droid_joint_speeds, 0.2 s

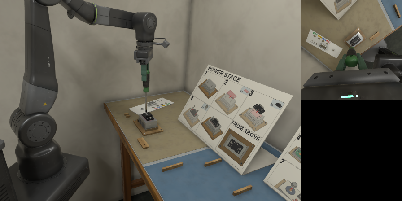R joints 29 20 79 0 81 55, 423 -277 232, 0 0 -100, -99 -11 0, 31. Torso joints 364. Camera -439 -569 518, 88 27 -40, 30 -95 1

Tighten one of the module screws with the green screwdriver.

[0.02, -0.01, 0.01, -0.01, 0.01, -2.16, 0.80, 0.000]
